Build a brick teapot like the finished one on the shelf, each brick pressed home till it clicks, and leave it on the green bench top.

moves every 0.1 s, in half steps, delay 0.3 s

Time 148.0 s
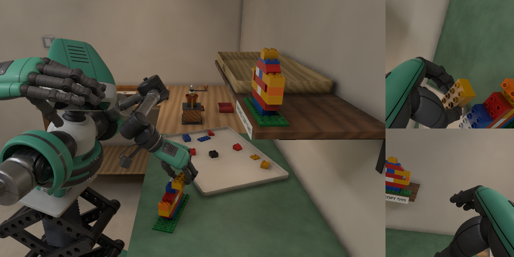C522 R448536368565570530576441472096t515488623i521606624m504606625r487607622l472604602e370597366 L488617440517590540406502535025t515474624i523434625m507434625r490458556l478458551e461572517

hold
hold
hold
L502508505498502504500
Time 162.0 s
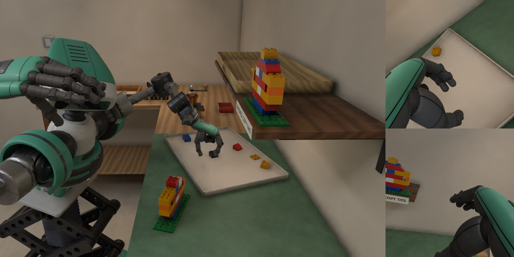C522 R448536368565570530576441472096t515488623i521606624m504606625r487607622l472604602e370597366 L515624498501600500401501483040t515481624i524426626m506426625r490460566l478460559e466580575

L571536614502472501500
L572526616503472499500
L574516617501472498500e487514525
L572512616500472500500e492508514
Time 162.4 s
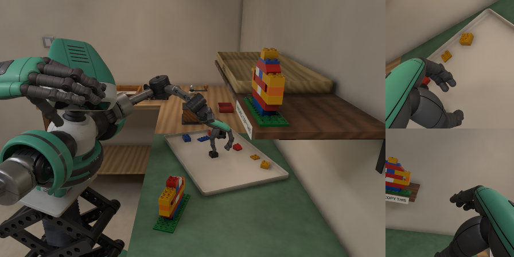C522 R448536368565570530576441472096t515488623i521606624m504606625r487607622l472604602e370597366 L529631522500600500407500464040t515481624i524426626m506426625r490460566l479461560e462586586

L567516609500474500500
L555518591500478500500
L544516568501484498500
L523508537501490498500
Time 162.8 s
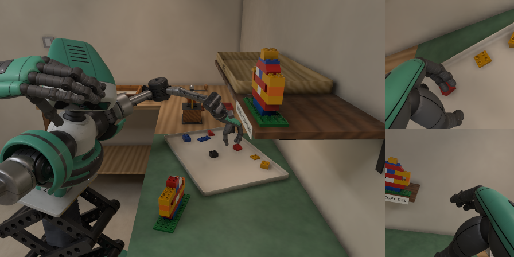C522 R448536368565570530576441472096t515488623i521606624m504606625r487607622l472604602e370597366 L542635543500600500414500448040t515481624i524426626m506426625r490460566l479461560e459590591

L508502512
hold
hold
hold
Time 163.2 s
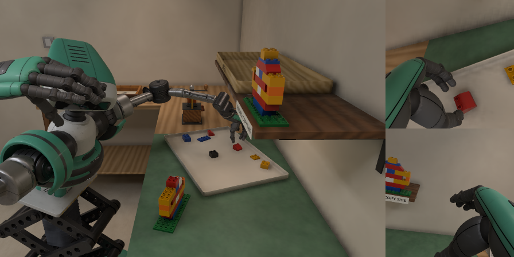C522 R448536368565570530576441472096t515488623i521606624m504606625r487607622l472604602e370597366 L550638559500600500421499438040t515481624i524426626m506426625r490460566l479461560e460593591

hold
L499526497t500498500i500504499m500503500
L497548497t500496500i500506499m500505500
L496552498t500496500i500506500
L497534501t500496500m500505500e499502502
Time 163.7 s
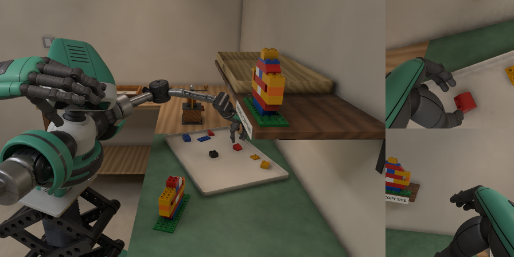C522 R448536368565570530576441472096t515488623i521606624m504606625r487607622l472604602e370597366 L551638558500600500422500438040t515481624i524426626m506426625r490460566l479461560e460593591

L497518501t500497500i500504500m500505500e500498500
Lt500501500i500505500m500505500
Lt500496499i499503499m500502499
L500498500t501483496i499507498m500506497r500500497l500500498
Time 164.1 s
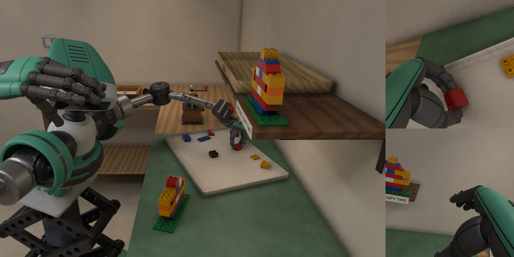C522 R448536368565570530576441472096t515488623i521606624m504606625r487607622l472604602e370597366 L550647558500600500422500438030t515477624i524432625m506432625r490460566l479461560e460595591

L500474500t503470491i498511496m500511495
L498448495500502500500t503468489i498514495m499513494r500500497l501500497
L480438467500508500500t503469489i498515495m499515494r500500497l501499497
L460448433500514500500i498516495r500500497
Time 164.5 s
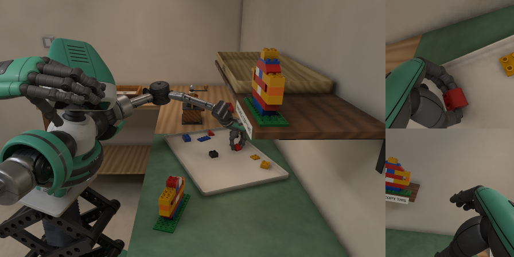C522 R448536368565570530576441472096t515488623i521606624m504606625r487607622l472604602e370597366 L550647558500600500422500438028t515477624i524434625m506434625r490460566l479461560e460595591

L442464405500522500500r500500497l500500498e500482496
L433474391500524500500r500500497l500500498e502480490
L430480387500526500500e510482483
L433476386500526500500r500499497l500499498e512480475
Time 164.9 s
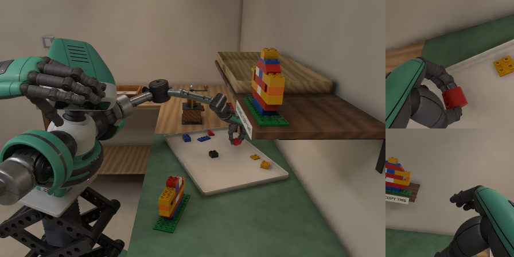C522 R448536368565570530576441472096t515488623i521606624m504606625r487607622l472604602e370597366 L546637552500600500419500442026t515475624i523434625m506434625r490460562l479460556e459592591

L432476388500526500500e514476469
L431470385499526502500
L429468384499526502500r500499499l500499498
L429468384499526502500
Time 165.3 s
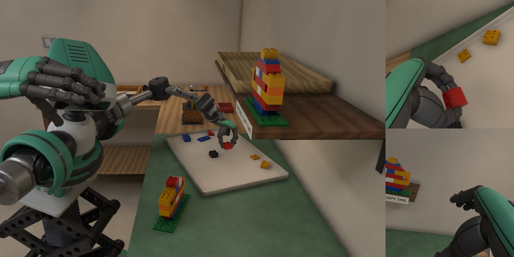C522 R448536368565570530576441472096t515488623i521606624m504606625r487607622l472604602e370597366 L533632529501600500410501457026t515475624i523434625m506434625r490460559l479460554e461588588

L429468384500526500500e518468440
L431468385498526499500r499499499l500499499e517468433
L431466385498526499500e515470428
L430468387499526502500e512472424
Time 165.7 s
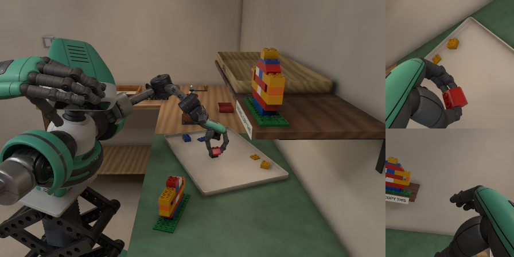C522 R448536368565570530576441472096t515488623i521606624m504606625r487607622l472604602e370597366 L520626506501600500403501474026t515475624i523434625m506434625r490459557l478459551e465584579

L430466387499526502500
L430464387498526499500
L429466386498526499500
L430470387498526499500e494478412
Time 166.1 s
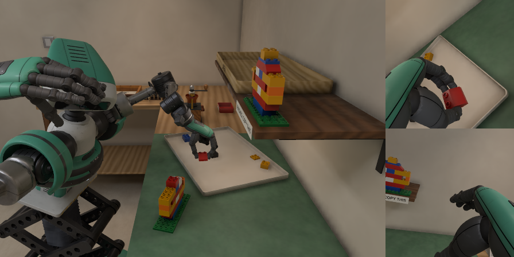C522 R448536368565570530576441472096t515488623i521606624m504606625r487607622l472604602e370597366 L506620482501600500400501492026t515475624i523434625m506434625r490458556l478458551e468577565

L432484388497526501500e490482412
L436496394497524501500e488490415
L446506412500520500500
L459510435498514499500
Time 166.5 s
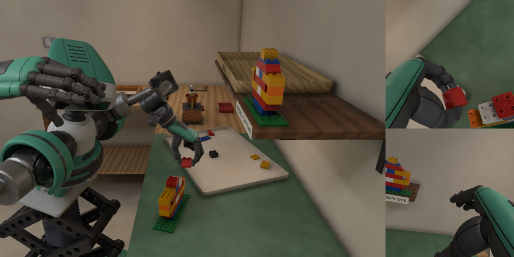C522 R448536368565570530576441472096t515488623i521606624m504606625r487607622l472604602e370597366 L492613459501600500401501510026t515475624i523434625m506434625r490458556l478458551e469573547

L478508466498508499500
hold
hold
hold
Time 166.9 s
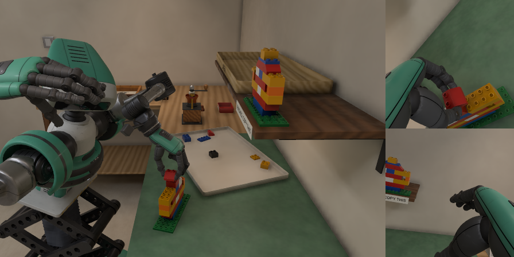C522 R448536368565570530576441472096t515488623i521606624m504606625r487607622l472604602e370597366 L481614440501600500403501524026t515475624i523434625m506434625r490458556l478458551e467572532

L500500500
L500506500500502500500
L503520499
L504530502500502500500
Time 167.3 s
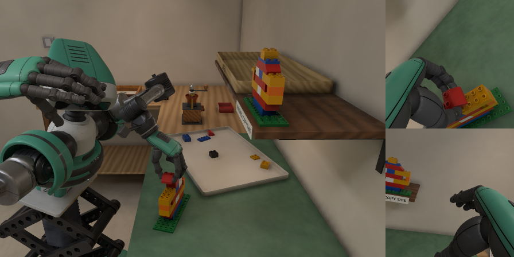C522 R448536368565570530576441472096t515488623i521606624m504606625r487607622l472604602e370597366 L481614439501600499403502526026t515475624i523434625m506434625r490458556l478458551e466572531

L503532503
L500524504
L501516503
L500510500
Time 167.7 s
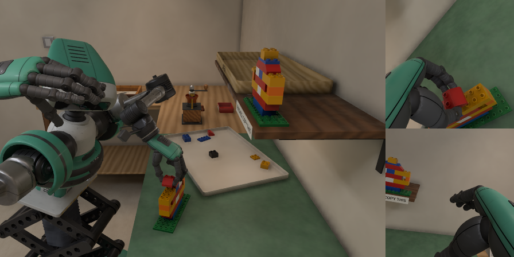C522 R448536368565570530576441472096t515488623i521606624m504606625r487607622l472604602e370597366 L481617439501600499404502527026t515475624i523434625m506434625r490458556l478458551e467573531

L500506500
L499508502
L499512502
L499518502
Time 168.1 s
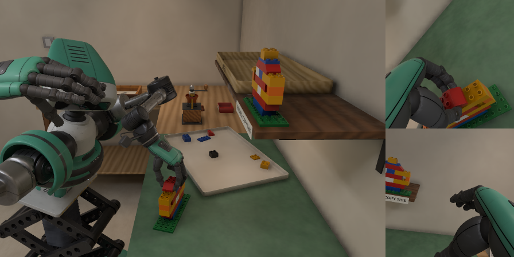C522 R448536368565570530576441472096t515488623i521606624m504606625r487607622l472604602e370597366 L481621439501600499404502527026t515475624i523434625m506434625r490458556l478458551e468575531

L500522500e500500500
L500522500e500500500
hold
hold
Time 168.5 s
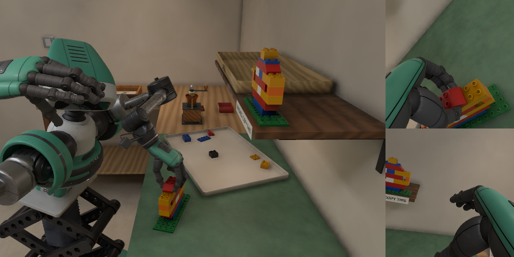C522 R448536368565570530576441472096t515488623i521606624m504606625r487607622l472604602e370597366 L481623439502600498404502527025t515474624i523434625m506434625r490458556l478458551e469576531

hold
L499512502t501484496i499508498m500508498
L499504502t500499500i500500501m500500501
L500502500t500501500i500499500m500499500
L500498500t500501500i500499500m500499500
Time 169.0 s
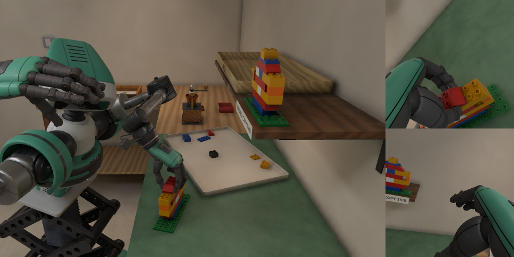C522 R448536368565570530576441472096t515488623i521606624m504606625r487607622l472604602e370597366 L481623439502600498404502527025t515474624i523434625m506434625r490458556l478458551e468575531

L499474502t500501499i500498499m500498499
L501450507t500502500i500497500m500497500
L511444538500498500500t500505500i500495500m500495500r500500503l500502503
L523460576500494500500t500504501r500501504l500501503
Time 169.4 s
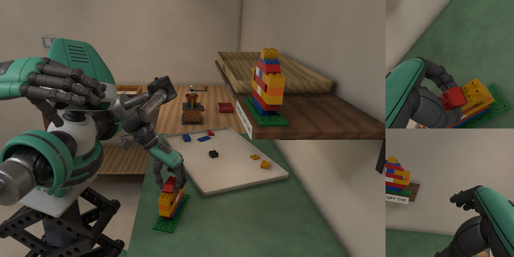C522 R448536368565570530576441472096t515488623i521606624m504606625r487607622l472604602e370597366 L481623439501600499404502527030t515477624i524432626m506432625r490458556l478458551e468575531

L530484608499492502500t500502500m500497500r500503504l501502506e507496600
L534504623501490503500i500499500r500501505l501501503e505506614
L536516628502490501500t500499500e501518619
L536522628502490501500r500500504l500500502e492524619
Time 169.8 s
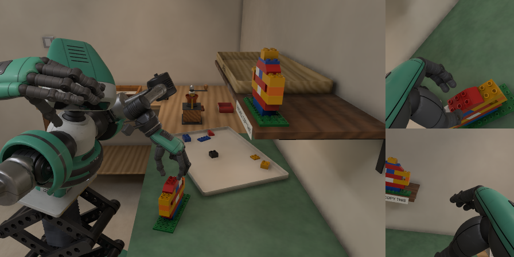C522 R448536367565570530576441472096t515488623i521606624m504606625r487607622l472604602e370597366 L482615444501600499403502526037t515480624i524428625m507428625r490458558l478459552e468573538

L535526630502490501500r500500502e482530621
L535526630502490501500r500500502e473536617
L536524628502490501500l500500502e463538615
L534526628502490501500r500500501e454540606
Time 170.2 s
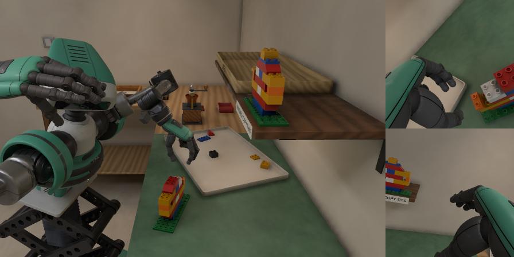C522 R448536368565570530576441472096t515488623i521606624m504606625r487607622l472604602e370597366 L490616472501600499402501519039t515480624i524426625m507426625r490460564l478460556e468575562

L534522628502488501500l501500501
L534524628502488501500
L536522628502490501500
L536522628502490501500
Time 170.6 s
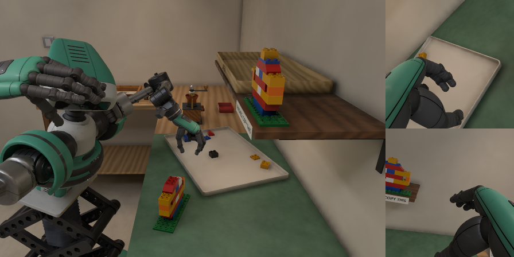C522 R448536368565570530576441472096t515488623i521606624m504606625r487607622l472604602e370597366 L497621498501600499401501512039t515480624i524426625m507426625r490460566l478461559e460583586

L536520628501490498500
L535520630501490498500
L535520630502490501500
L536518628502488501500
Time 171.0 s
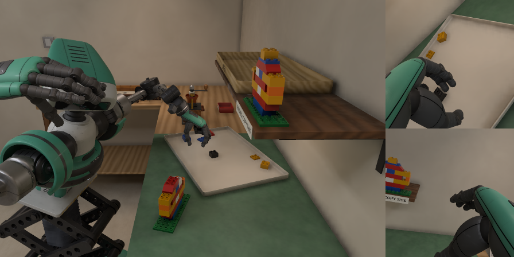C522 R448536368565570530576441472096t515488623i521606624m504606625r487607622l472604602e370597366 L503626524500600499400500504039t515480624i524426625m507426625r490460566l479460559e447594604

L536518628502488501500
L536518628500490500500
L535518630500490500500
L534518628501490498500
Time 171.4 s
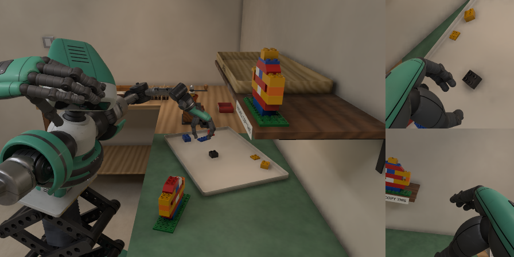C522 R448536368565570530576441472096t515488623i521606624m504606625r487607622l472604602e370597366 L510630550500600499400500497039t515480624i524426625m507426625r490460566l479460559e432602613

L534518623503490499500
L533518616503490499500
L527516596500492500500
L520514573500494500500
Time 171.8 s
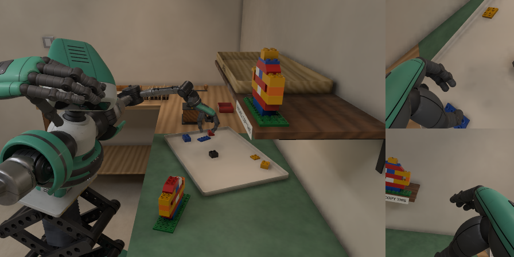C522 R448536368565570530576441472096t515488623i521606624m504606625r487607622l472604602e370597366 L517634577500600499401500490039t515480624i524426625m507426625r490460566l479460559e421606617

L510508540
hold
hold
hold
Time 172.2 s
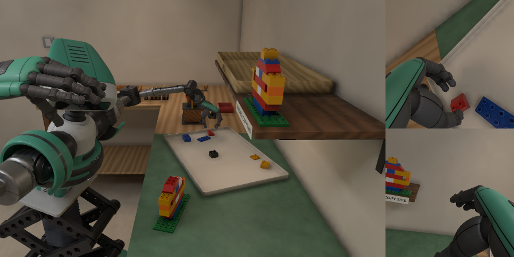C522 R448536368565570530576441472096t515488623i521606624m504606625r487607622l472604602e370597366 L522638597500600499401500484039t515480624i524426625m507426625r490460566l479460559e419606618

hold
L500500500500498500500
hold
L499500497
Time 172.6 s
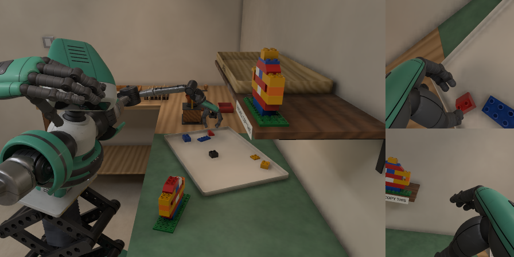C522 R448536368565570530576441472096t515488623i521606624m504606625r487607622l472604602e370597366 L523638599500600500401500484039t515480624i524426625m507426625r490460566l479460559e419606618

hold
hold
hold
L498522499t500498500i500502500m500501500
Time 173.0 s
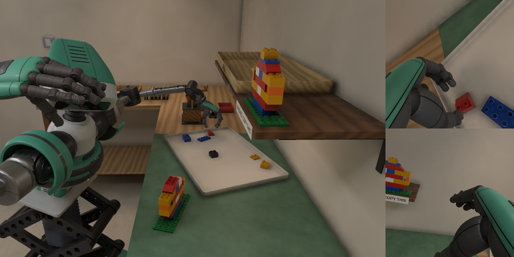C522 R448536368565570530576441472096t515488623i521606624m504606625r487607622l472604602e370597366 L523638598500600500401500483039t515480624i524426625m507426625r490460566l479460559e419606618

L498544499500502500500t501493499i500504499m500503499r500500499l500500499
L497550501t500498500i500502500m500501500r501500500l500501500
L499534502t500501500i500499500r500500501
L498518499r500500501l500500501
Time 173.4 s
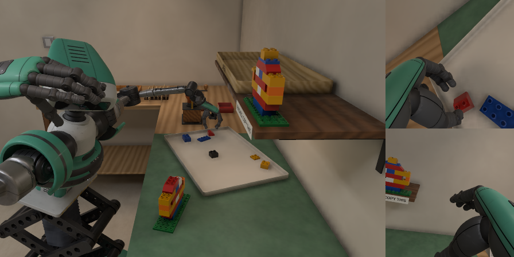C522 R448536368565570530576441472096t515488623i521606624m504606625r487607622l472604602e370597366 L522641598500600500401500483037t515479624i524427625m507427625r490460566l479460559e418607618

L498506499i500499500
hold
hold
hold
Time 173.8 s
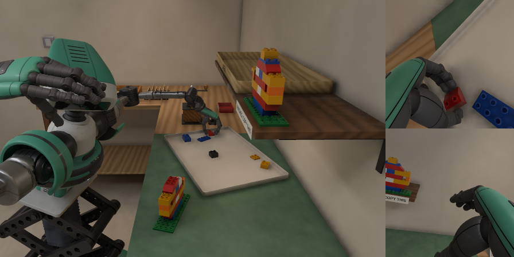C522 R448536368565570530576441472096t515488623i521606624m504606625r487607622l472604602e370597366 L522647598500600500401500484036t515478624i524427625m507427625r490460566l479461559e417607618

hold
hold
L502498501
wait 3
Lt500496500i500505500m500505500
hold
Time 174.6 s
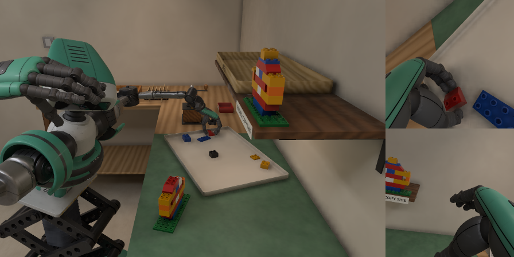C522 R448536368565570530576441472096t515488623i521606624m504606625r487607622l472604602e370597366 L522647598500600500401500484036t515479624i524427625m507427625r490460566l478461560e417607618

Lt500496500i500505500m500505500
Lt500497500i500504500m500504500
Lt500498500i500501500m500501500
Lt500493499i499502499m500502499r500500498l501500498
Lt501489497i499504498m499504498r500500497
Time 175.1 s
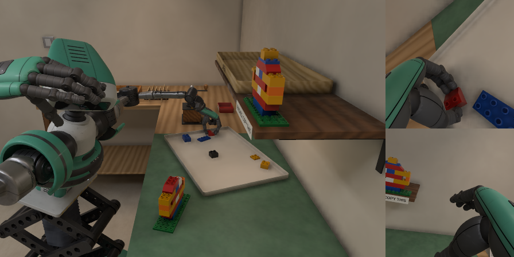C522 R448536368565570530576441472096t515488623i521606624m504606625r487607622l472604602e370597366 L522647598500600500401500484029t515476624i524432625m507432625r490460566l478461560e417607618

Ll501500497
Lt501489497i500506499m500506498r500500497
Lr500500497l501500498
L504502495t500492499r500500497l500500498
L512502488r500500497l500500498
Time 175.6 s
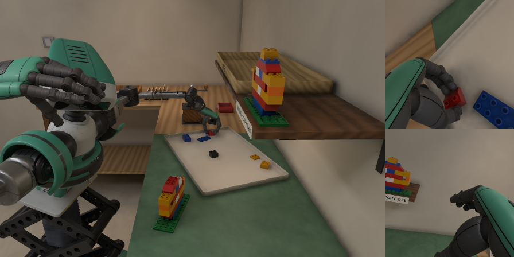C522 R448536368565570530576441472096t515488623i521606624m504606625r487607622l472604602e370597366 L522647598500600500401500484025t515473624i523434624m506433625r490460564l479461557e417607618

L518504480
L522502475t501490498i499503500r500499497l500499498
L517502481
L509504489
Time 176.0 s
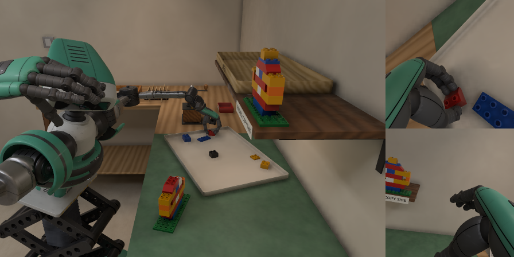C522 R448536368565570530576441472096t515488623i521606624m504606625r487607622l472604602e370597366 L523647598500600500401500484024t515474624i524435625m507434625r490460560l479461555e418607618

Li500503499m499504499r500499498l500499498
hold
hold
L500500500500500500500m500504499r499499499l500499499
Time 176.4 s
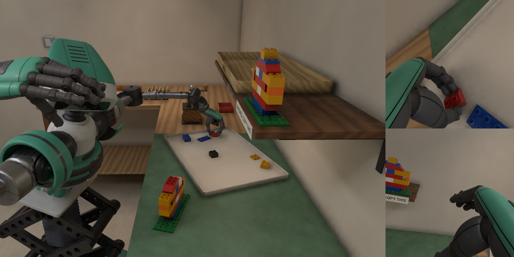C522 R448536368565570530576441472096t515488623i521606624m504606625r487607622l472604602e370597366 L526647594500600500401500484024t514474624i523435625m507434625r490459558l479460553e422606617

hold
hold
hold
L500500500
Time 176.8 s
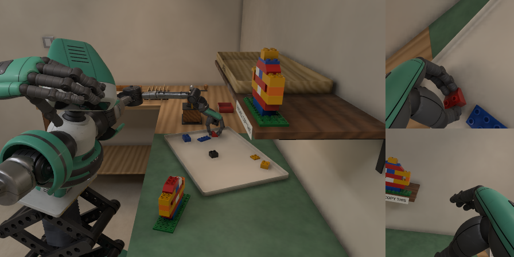C522 R448536368565570530576441472096t515488623i521606624m504606625r487607622l472604602e370597366 L526646594500600500401500484024t514473624i523435625m506434625r490458556l478459551e422606617

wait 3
Lr500499500
Lt501496499i500501500m500502499
Lt500501500i500499500m500499500r500501500
Lr500501500
